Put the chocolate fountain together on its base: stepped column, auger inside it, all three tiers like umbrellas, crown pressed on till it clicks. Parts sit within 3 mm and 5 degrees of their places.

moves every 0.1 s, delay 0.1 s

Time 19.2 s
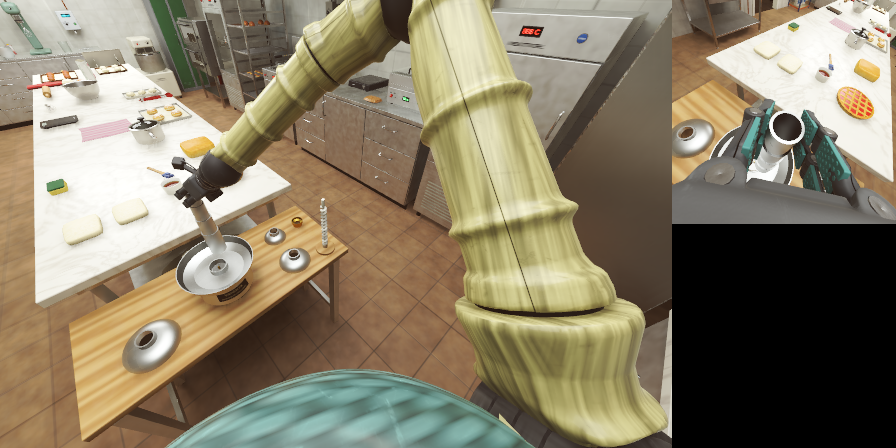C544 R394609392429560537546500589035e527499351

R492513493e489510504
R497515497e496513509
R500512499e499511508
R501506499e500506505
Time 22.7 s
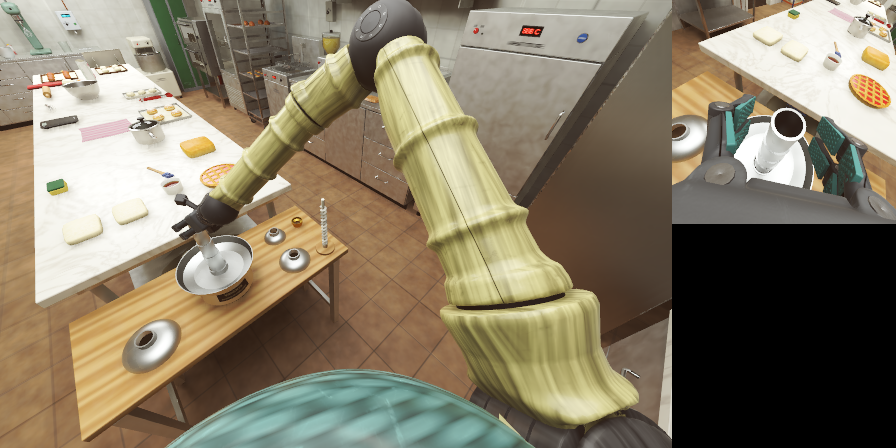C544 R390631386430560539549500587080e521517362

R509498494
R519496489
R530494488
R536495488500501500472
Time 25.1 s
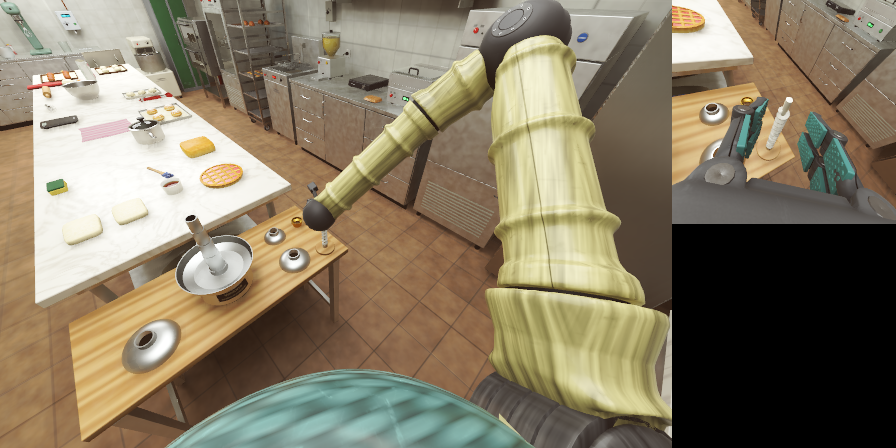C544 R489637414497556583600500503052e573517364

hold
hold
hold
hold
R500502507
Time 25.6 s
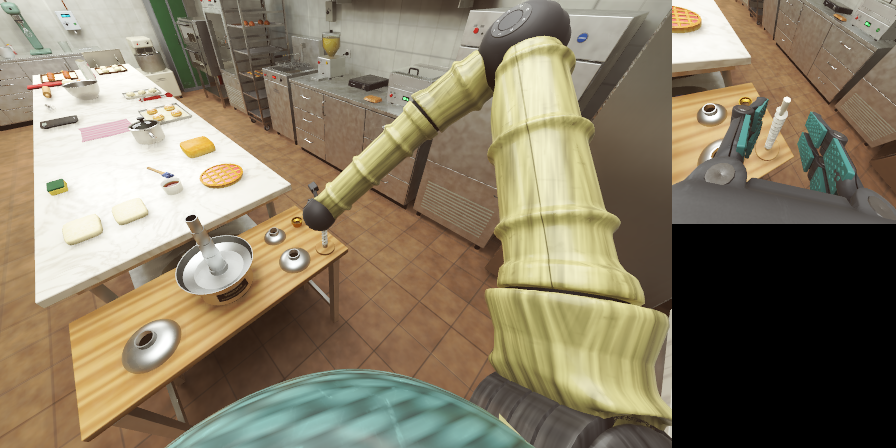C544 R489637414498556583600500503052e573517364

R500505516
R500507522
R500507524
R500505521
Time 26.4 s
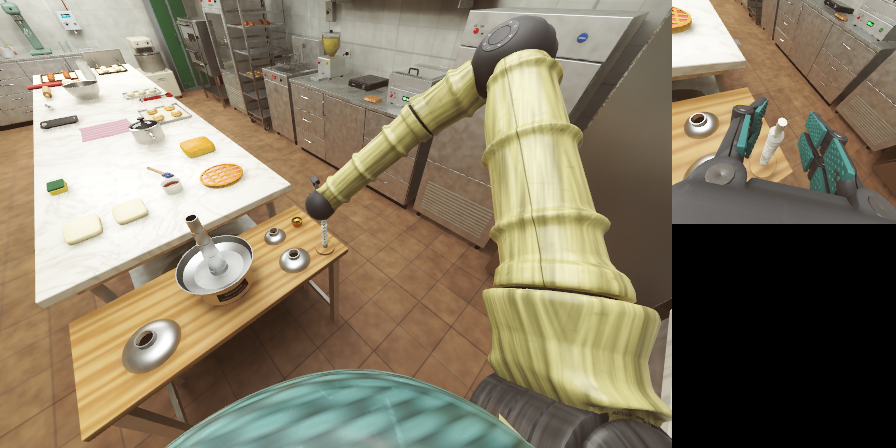C544 R489641429498556583600500503052e572522366

R500500506
hold
R500499500
R499499500500500500460
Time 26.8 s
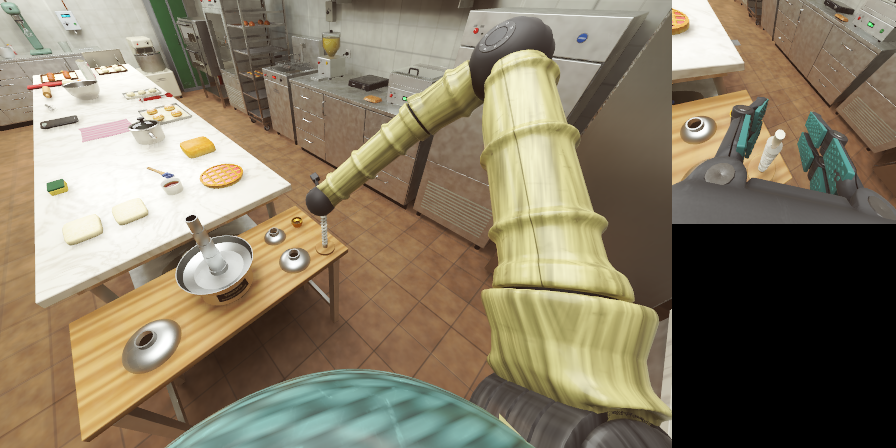C544 R489641433498556583600500503052e572522366

R499500500500500500460
R500500500500500500460
R500500499500500500476
hold
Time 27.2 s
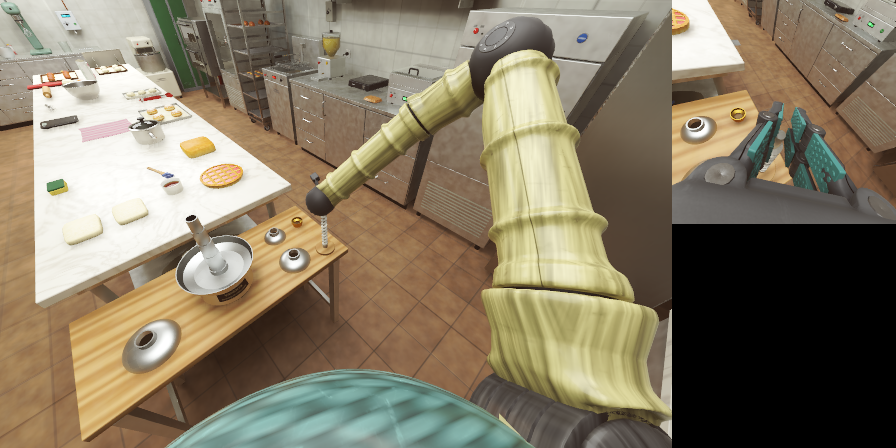C544 R489641433498556583600500503012e572522366

hold
hold
R500499500
hold
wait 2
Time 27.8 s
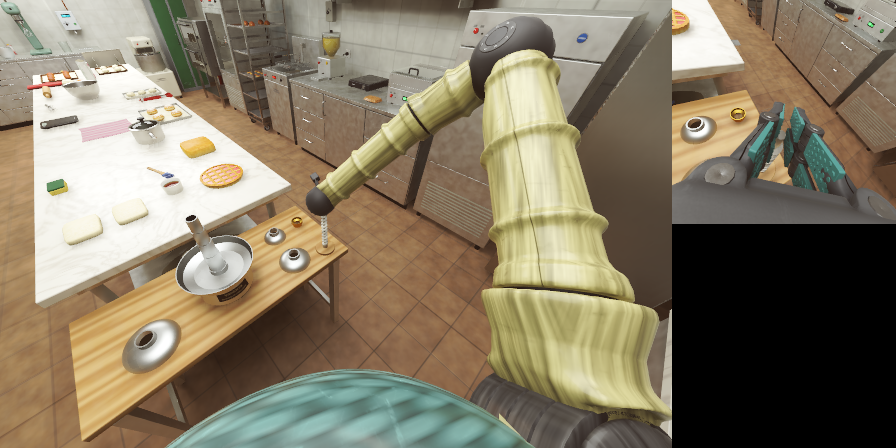C544 R489641433498556583600500503011e572522366

R499489500
R499478499
R495469497500499500500
R488465494500497500500
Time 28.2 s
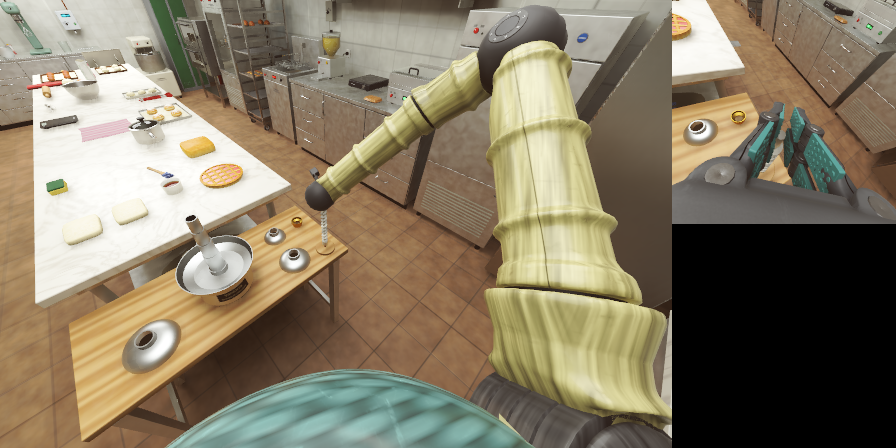C544 R489635432497556583600500503011e573519364

R478465490500494500500
R470465486500491499500e494475486
R467465484500489499500e493475485
R465464484500489500500e494476485
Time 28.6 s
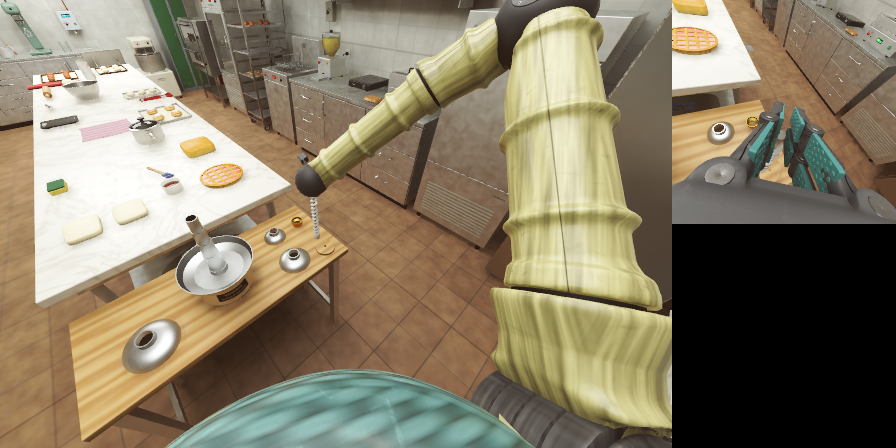C544 R479619428489556582599499513011e573509359

R464464483500489501500e494478485
R464464483500488500500
R463464483500488500500
R463464483500489500500
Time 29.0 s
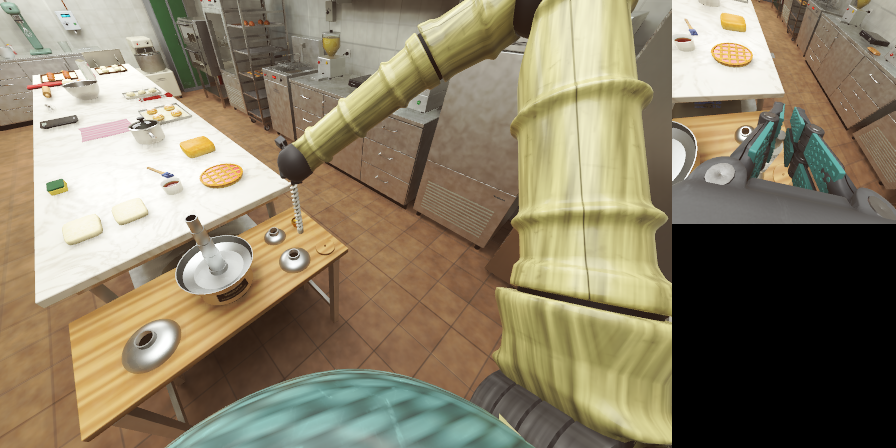C544 R463603421475556579595499530011e570498352

R464464483500489500500
R465464483500488501500
R465464483500488501500e491479482
R465464483500489500500e487478481
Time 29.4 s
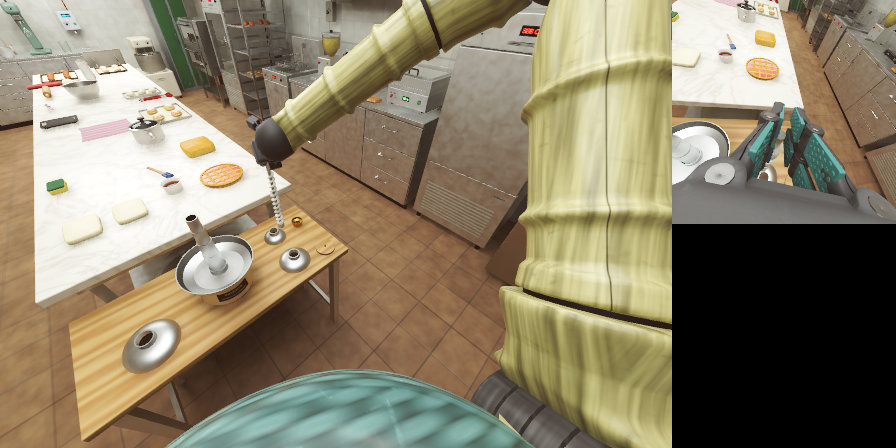C544 R447588413462556573589500546011e567490346

R464464483500489500500e488480482
R464465483500489500500e487482481
R465464483500489500500
R465464483500488500500
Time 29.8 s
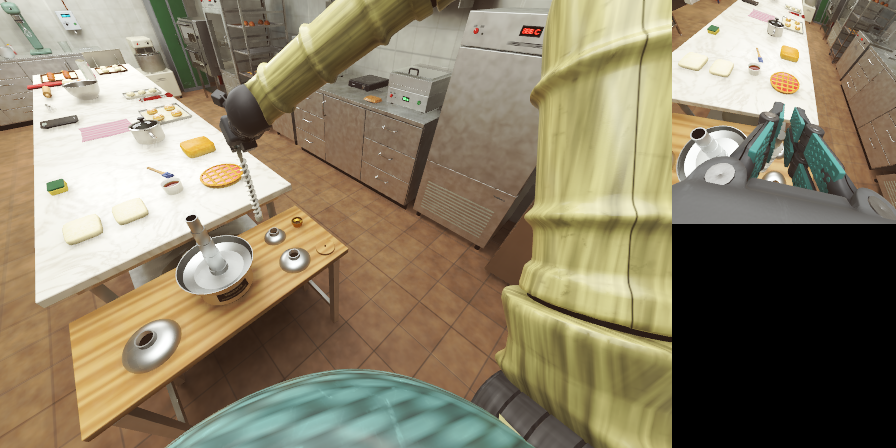C544 R432572406451557566580500560011e560480337

R464463483500489500500
R464464482500490500500
R463466481500490500500
R462468481500489501500
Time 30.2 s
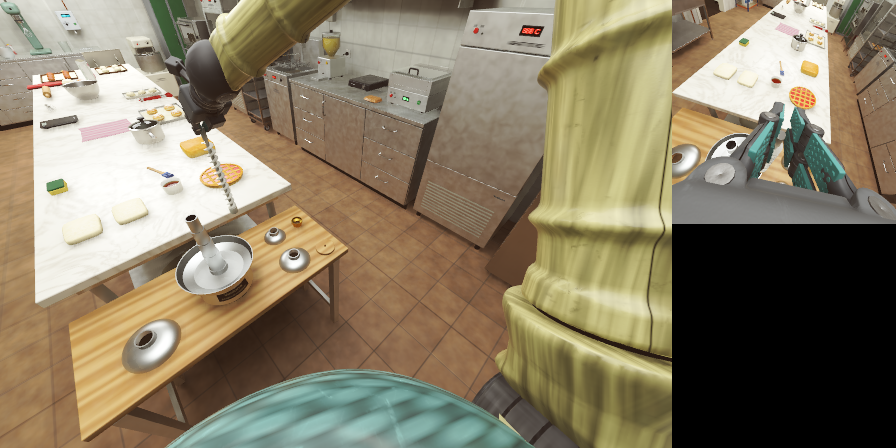C544 R416556399441557557569500572011e552472327

R461473481500488501500
R461480482500488500500
R464487484500489500500
R470494487500491501500
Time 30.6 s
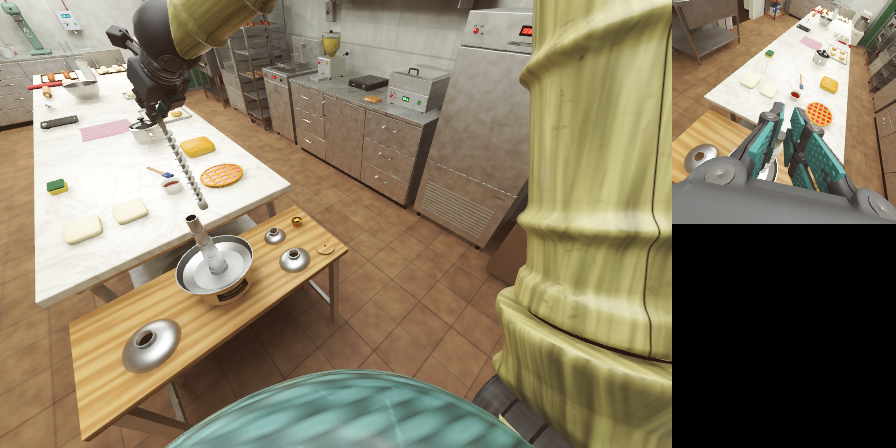C544 R398546390432557546556500583011e545472326

R480502490500494501500
R489508493
R495511496500499500500
R499511499
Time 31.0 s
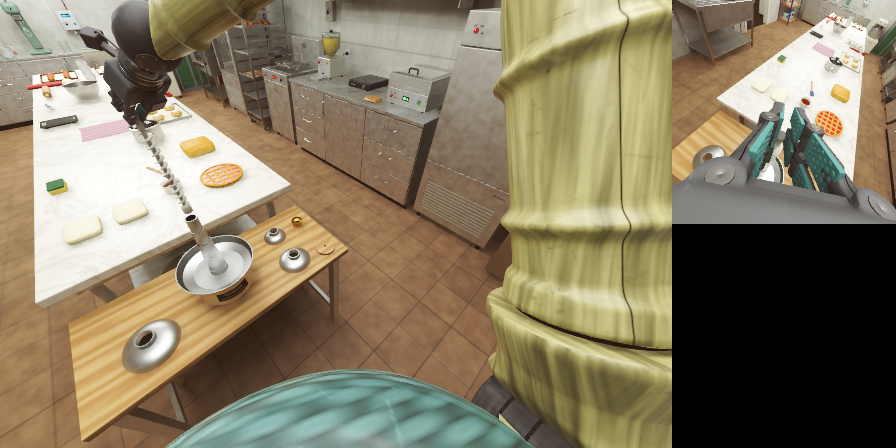C544 R391547387428557541550500587011e542476332

R500507500
R500503500
R500500500500500500500
hold
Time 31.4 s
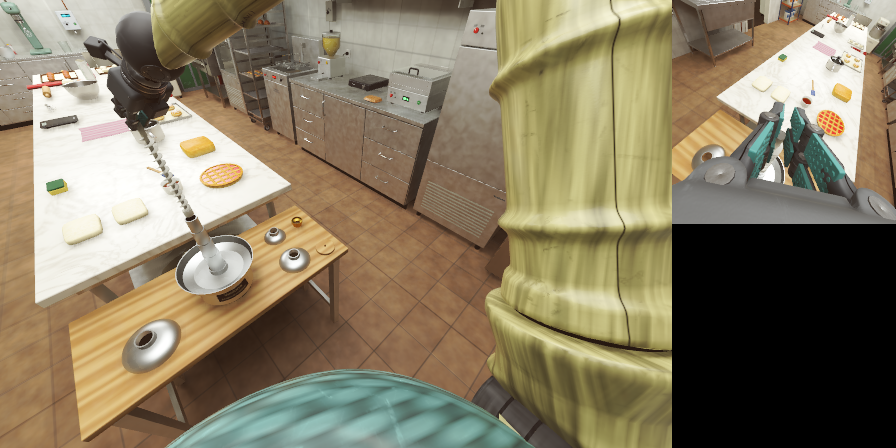C544 R390550387428557541549500587011e540476331

hold
hold
R500500499
hold
R499502499e497497497
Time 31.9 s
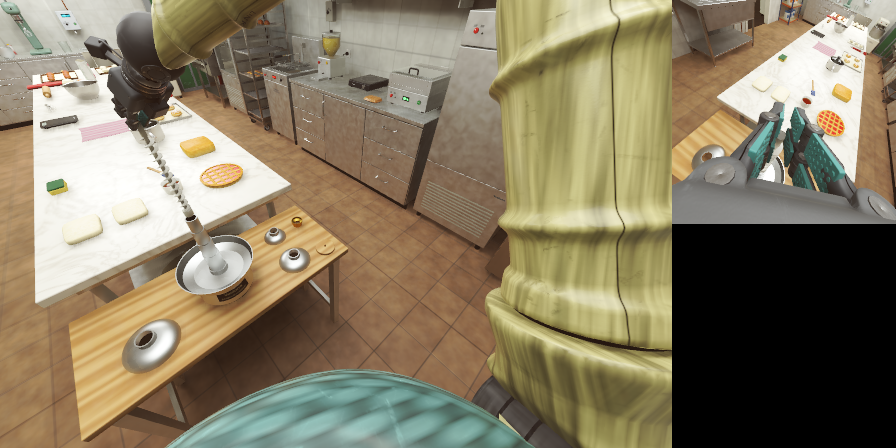C544 R390550387428557541549500587011e540476331

R499504499e495497496
R499505499e496498497
R499505499e496499498
R500504500e496499498
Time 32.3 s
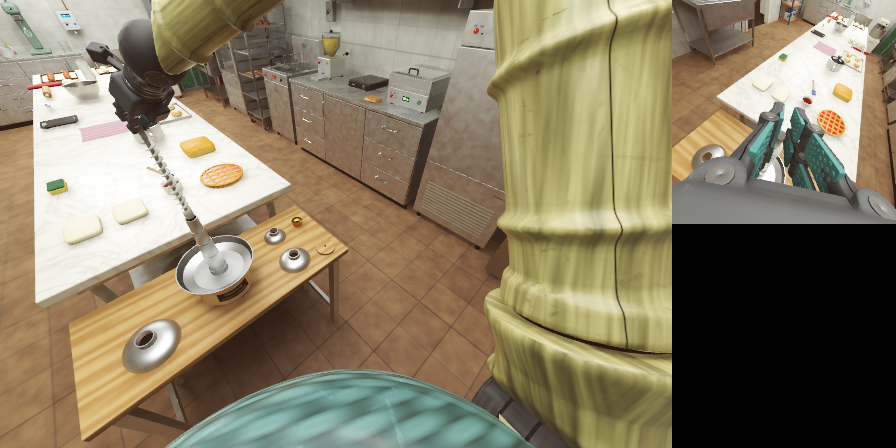C544 R390552386428557541549500587011e539475330

R500505500
R500505500
R499504500
R499502499
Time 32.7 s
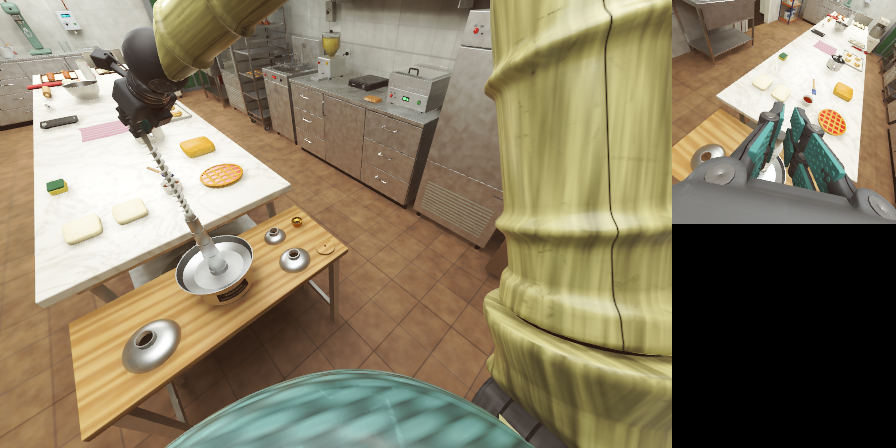C544 R390554386428557541549500587011e537475329

hold
hold
R501508500
R501517500500500501500
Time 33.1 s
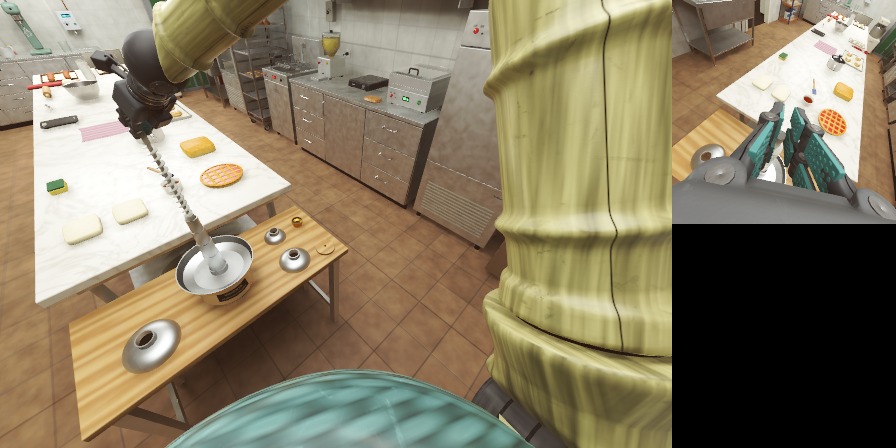C544 R390555386428557541549500587011e537475329

R501522500
R501527500
R502535501
R502541502
